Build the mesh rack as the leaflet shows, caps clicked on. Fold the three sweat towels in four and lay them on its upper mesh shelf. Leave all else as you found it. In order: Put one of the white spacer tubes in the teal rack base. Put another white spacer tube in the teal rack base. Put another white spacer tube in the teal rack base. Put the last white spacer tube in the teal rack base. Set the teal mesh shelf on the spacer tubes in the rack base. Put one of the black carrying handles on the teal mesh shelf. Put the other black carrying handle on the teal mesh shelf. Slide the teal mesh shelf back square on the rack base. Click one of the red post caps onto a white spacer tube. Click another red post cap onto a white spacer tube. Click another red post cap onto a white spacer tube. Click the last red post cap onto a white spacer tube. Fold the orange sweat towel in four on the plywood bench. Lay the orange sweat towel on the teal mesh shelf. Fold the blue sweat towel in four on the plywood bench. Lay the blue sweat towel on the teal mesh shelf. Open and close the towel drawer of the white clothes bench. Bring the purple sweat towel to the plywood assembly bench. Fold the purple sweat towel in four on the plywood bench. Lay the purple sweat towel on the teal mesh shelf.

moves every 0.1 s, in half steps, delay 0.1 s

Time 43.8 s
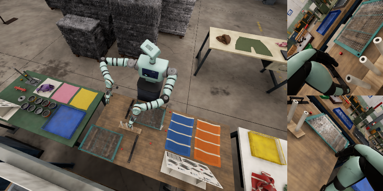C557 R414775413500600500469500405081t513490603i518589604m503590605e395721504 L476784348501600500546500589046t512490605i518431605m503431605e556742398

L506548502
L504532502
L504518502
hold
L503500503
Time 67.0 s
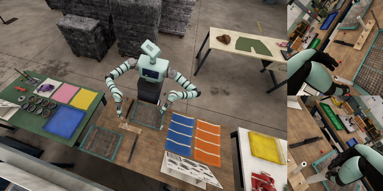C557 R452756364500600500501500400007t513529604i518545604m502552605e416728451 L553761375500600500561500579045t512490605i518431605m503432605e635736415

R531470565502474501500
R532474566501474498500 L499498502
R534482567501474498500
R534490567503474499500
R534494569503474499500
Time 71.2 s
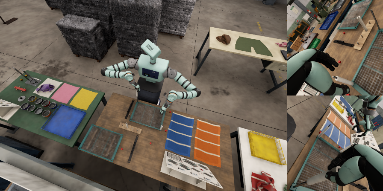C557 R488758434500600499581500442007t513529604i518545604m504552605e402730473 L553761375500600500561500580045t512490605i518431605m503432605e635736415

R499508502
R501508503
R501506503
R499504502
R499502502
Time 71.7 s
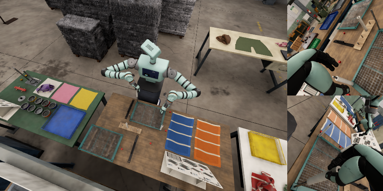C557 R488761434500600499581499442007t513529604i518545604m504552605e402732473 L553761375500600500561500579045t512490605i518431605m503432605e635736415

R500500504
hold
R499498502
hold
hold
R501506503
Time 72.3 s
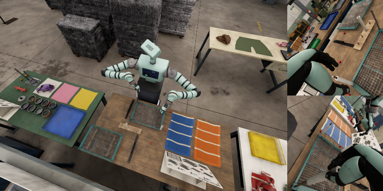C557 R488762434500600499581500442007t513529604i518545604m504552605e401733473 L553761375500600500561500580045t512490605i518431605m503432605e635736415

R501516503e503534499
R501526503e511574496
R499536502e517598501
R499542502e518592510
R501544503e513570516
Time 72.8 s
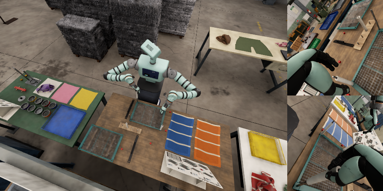C557 R488769434500600499581499442007t513529604i518545604m504552605e404747473 L553761375500600500561500580045t512490605i518431605m503432605e635736415

R500546504
R500546504
R501544503
R499544502
R499538502
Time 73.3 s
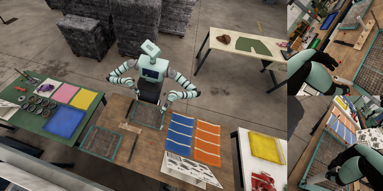C557 R488783434500600499582499442007t513529604i518545604m504552605e407761478 L553761375500600500561500580045t512490605i518431605m503432605e635736415

R499530502
R499518502i499495498m500488494
R501510503e507518509
R501504503e507514505
Re501504503
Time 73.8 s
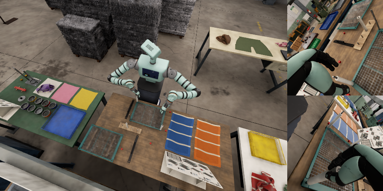C557 R488789434500600499582499442007t513529604i517545604m502552604e408768483 L553761375500600500561500579045t512490605i518431605m503432605e635736415

hold
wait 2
R499498502
R499502502
R499504502
R499506502
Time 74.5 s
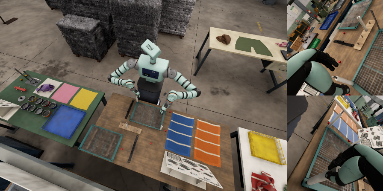C557 R488790434500600499582500442006t513529604i517545604m502552604e409768483 L553761375500600500561500579045t512490605i518431605m503432605e635736415

R499506502
R499506502
R499508502t500516494
R499508502
R499508502
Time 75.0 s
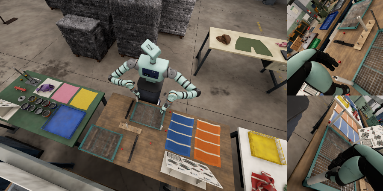C557 R488792434500600499581500442006t514529604i517545604m502552604e409770485 L553761375500600500561500580045t512490605i518431605m503432605e635736415

R499508502
R499506502
R499504502
hold
R499500502t499516494
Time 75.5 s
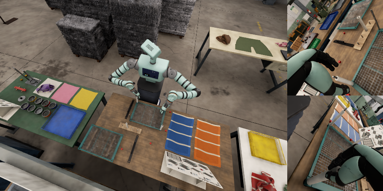C557 R488795434500600499581500442006t513530604i517545604m502552604e410772486 L553761375500600500561500580045t512490605i518431605m503432605e635736415

hold
hold
hold
Rt499508497i500497499m501494497
Rt501500500i500499500m500499500
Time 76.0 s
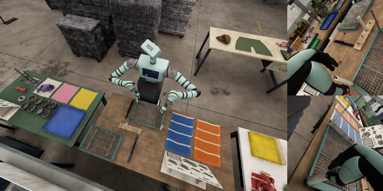C557 R488795434500600499581500442007t513529604i517545604m502552604e410772486 L553761375500600500561500579045t512490605i518431605m503432605e635736415

Rt500499500i500501500m500501500
Rt500499500i500502500m500501500
Rt500499500i500503500m500502500
Rt500498500i500503500m500502500
Rt500491500i500513500m500509500
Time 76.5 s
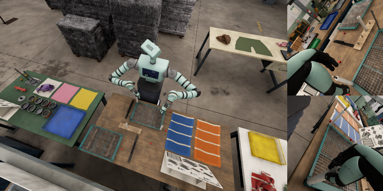C557 R488795434500600499581500442012t513527604i518548605m502555605e410772486 L553761375500600500561500579045t512490605i518431605m503432605e635736415

Rt500486500i500521499m501514500
Rt500485500i500519500m501514500
Ri500510500m501507500
Ri500503501
hold
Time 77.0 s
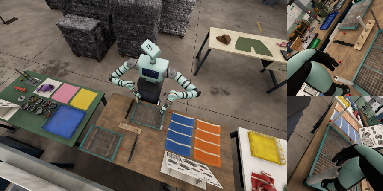C557 R488795434500600499581500442045t513511604i518569605m503569605e410772486 L553761375500600500561500579045t512490605i518431605m503432605e635736415

hold
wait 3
R501484503
R501470503
R499452502
R499436502
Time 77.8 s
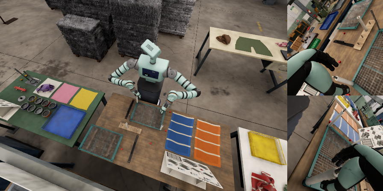C557 R488792434500600499581500442046t513510604i518569606m503569605e409770484 L553761375500600500561500580045t512490605i518431605m503432605e635736415

R500430500e487454464
R498430495500502500500
R490446472500510500500
R485470448501516498500
R481486437500520500500
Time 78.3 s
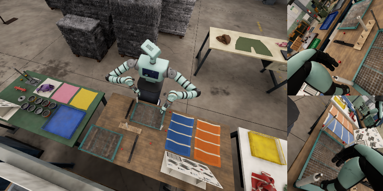C557 R487775431499600499579500439046t513510604i518569606m503569605e406757475 L553761375500600500561500580045t512490605i518431605m503432605e635736415

R479494432498522499500e511502479
R479498432498524499500e515508480
R477498431500524500500e516504478
R477498431500522500500
R479500432497522501500
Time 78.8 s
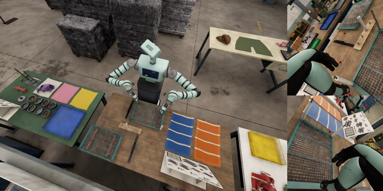C557 R481774412500600500565500424046t513510604i518569606m503569605e409755469 L553760375500600500561500580045t512490605i518431605m503432605e635736415

R480498430497524501500
R479498432500524500500
R479498432500522500500
R477498431497522501500
R477498431497524501500e527504468
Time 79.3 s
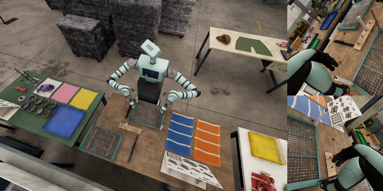C557 R475774392500600500547500412046t513510604i518569606m503569605e414754461 L553761375500600500561500580045t512490605i518431605m503432605e635736415

R479498432497524501500
R479500432497522501500
R479498432497522501500
R479498432500524500500
R479498432500524500500
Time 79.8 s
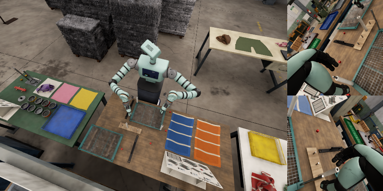C557 R469774372500600500527500404046t513510604i518569606m503569605e421752452 L553761375500600500561500580045t512490605i518431605m503432605e635736415

R477500431497522501500
R478506434497522501500
R484526452497518501500
R491548470497510501500
R495564487
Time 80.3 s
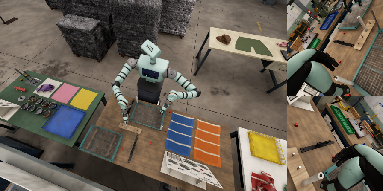C557 R464777354500600501507501400046t513510604i518569606m503569605e431749443 L553761375500600500561500580045t512490605i518431605m503432605e635736415

R496568498499502502500
R498560504
R498548504
R498534504
R500518504
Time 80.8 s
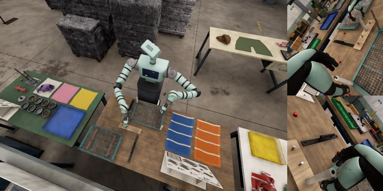C557 R463794352500600500505500400046t513510604i518569606m503569605e435757444 L553761375500600500561500580045t512490605i518431605m503432605e635736415

R500508504
R499500502
hold
hold
R498496504
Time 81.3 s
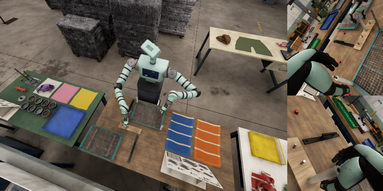C557 R463797352500600500505500400046t513510604i518569606m503569605e435758444 L553761375500600500561500580045t512490605i518431605m503432605e635736415

hold
Rt500506500i500495500m501495500
hold
Ri500495500m500495500
Rt500504500i500494500m500495500
Rt500503500i500494500m500495500
Rt500503500i500494500m500495500
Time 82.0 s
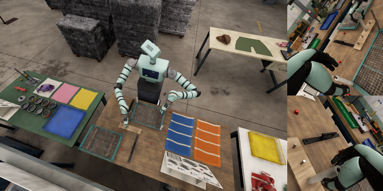C557 R463797352500600500505500400035t513516604i518563606m503563605e435758444 L553761375500600500561500579045t512490605i518431605m503432605e635736415

Rt499503500i500494500m500495500
Rt499503500i500494500m500496500
Rt500504500i500494500m500496500
Rt500504500i500494499m500496500
Rt500504500i500494499m500496500
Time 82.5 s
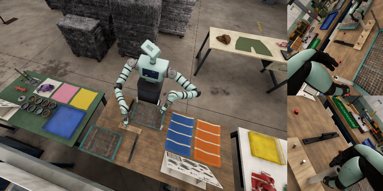C557 R463797352500600500505500400022t513520604i518553606m504556605e435758444 L553761375500600500561500579045t512490605i518431605m503432605e635736415

Rt500504500i500494500m500495500
Rt500504500m500495500
Rt500502500i500496500m500495500
Rt500501500m500499500
Rt501508498i500495498m500498499
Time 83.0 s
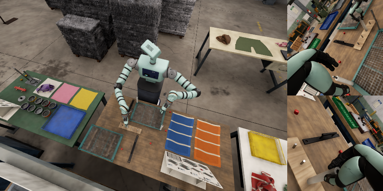C557 R463797352500600500505500400013t513524605i518546606m503551606e435758444 L553761375500600500561500579045t512490605i518431605m503432605e635736415

Rt501516495i499492496m500496497
Rt502520493i499489495m500494497
Rt500511497i499496499m500495498
Rt499504499i500498500m501494498
Rt499506498i500497499m501493497
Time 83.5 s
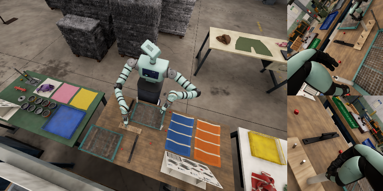C557 R463797352500600500505500400003t514530603i517540603m503551605e435758444 L553761375500600500561500579045t512490605i518431605m503432605e635736415

hold
Rt499508497i500496498m500492497
R499490502
R499478502
R500460504t499506499i499499500m501494498
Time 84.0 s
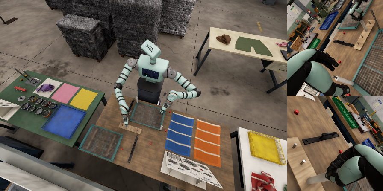C557 R463796352500600500505500400003t514529603i518538603m503550605e435758444 L553761375500600500561500579045t512490605i518431605m503432605e635736415

R500442504t498504499i499501500
R498432504
R499426502t499507498i500498500
R499424502t499510497i500497499m500493497
R500424504t500511496i500495498m500492496
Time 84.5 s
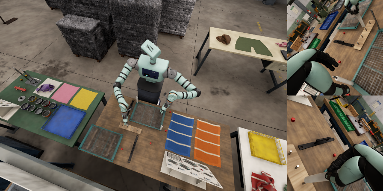C557 R463781352500600500505500400004t513528604i517539603m504550606e433751443 L553761375500600500561500579045t512490605i518431605m503432605e635736415

R500424504t500513496m500491496
R500422504t500514495i499495497
R502424512t500515495i499494497m501490496
R504428521
R507436534
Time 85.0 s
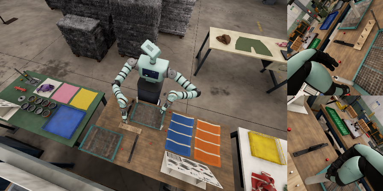C557 R463761353500600500505500400002t513529604i516538603m503550606e433741440 L553761375500600500561500579045t512490605i518431605m503432605e635736415

R513444547i501493497
R516462559m500489495
R519484567t500515494
R517504562i497496498
R512518549
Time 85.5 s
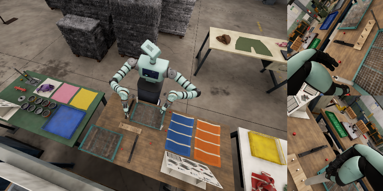C557 R468749366499600499505499400001t513529604i520535602m504550606e426736444 L553761375500600500561500579045t512490605i518431605m503432605e635736415

R510522533
R505520519t500515495i499495498m500488495
R502512510t499511497i500497499m500489495
Rt499508498i501499500m500490496
Rt500509497m500490495
